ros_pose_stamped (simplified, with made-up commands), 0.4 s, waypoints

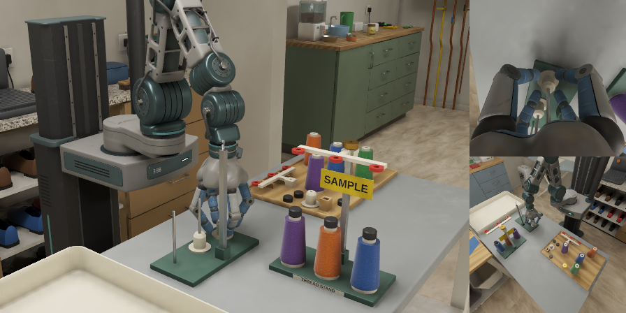R 460 -113 853, 0 0 -100, 87 -49 0, 44, tips 0 -32 158, 31 0 157, 0 32 158, -32 0 157. Base. Camera 1131 -1015 1398, -55 77 -33, 81 58 1
pose: {position: {x: 0.4595, y: -0.1126, z: 0.8526}, orientation: {x: 0.863, y: 0.506, z: 0.000, w: 0.001}}
gripper: {position: 0.0442}
thumb: {thumb_x: 0.0000, thumb_y: -0.0316, thumb_z: 0.1575}
index: {index_x: 0.0314, index_y: 0.0000, index_z: 0.1570}
middle: {middle_x: 0.0000, middle_y: 0.0316, middle_z: 0.1576}
ring: {ring_x: -0.0315, ring_y: 0.0000, ring_z: 0.1573}
base: {forward: 0.0000, left: 0.0000, turn_left: 0.000}

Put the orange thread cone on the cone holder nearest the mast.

pose: {position: {x: 0.4595, y: -0.1126, z: 0.8926}, orientation: {x: 0.862, y: 0.506, z: -0.002, w: 0.001}}
gripper: {position: 0.0440}
thumb: {thumb_x: 0.0000, thumb_y: -0.0323, thumb_z: 0.1576}
index: {index_x: 0.0312, index_y: 0.0000, index_z: 0.1569}
middle: {middle_x: 0.0000, middle_y: 0.0322, middle_z: 0.1575}
ring: {ring_x: -0.0322, ring_y: 0.0000, ring_z: 0.1574}
base: {forward: 0.0000, left: 0.0000, turn_left: 0.001}
